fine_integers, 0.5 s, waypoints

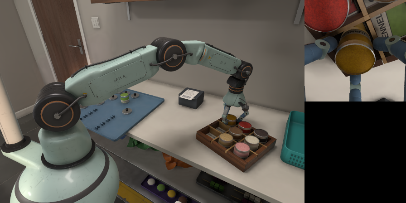R 508 -458 65, 1 0 -100, -7 100 0, 56, tips 0 -36 146, 31 18 146, -32 18 146. Base. Camera -316 -475 605, 77 41 -49, 44 -90 -6
50767,-45843,6475,-1169,31263,-8,5645,0,-3614,14604,3072,1819,14599,-3186,1848,14645,0,0,0

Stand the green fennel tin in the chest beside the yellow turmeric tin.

50940,-42930,11100,-1167,31329,-126,6720,0,-4134,14603,3622,2046,14600,-3646,2068,14645,-4,-45,0
